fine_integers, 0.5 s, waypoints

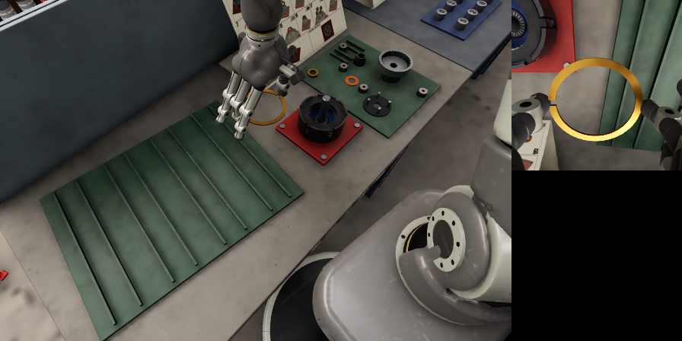R 531 -32 132, 1 0 -100, -9 100 0, 106, tips 0 -67 176, 30 98 175, 0 62 178, -30 103 173. Base. Camera 137 269 670, 41 -29 -86, -60 -80 -2
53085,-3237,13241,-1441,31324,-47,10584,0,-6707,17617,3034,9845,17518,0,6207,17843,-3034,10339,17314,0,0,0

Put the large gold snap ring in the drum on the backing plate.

46214,-16019,15190,-2185,31354,-8,9093,0,-5879,17659,3034,9807,17536,0,4921,17843,-3034,10852,16915,0,-10,-1
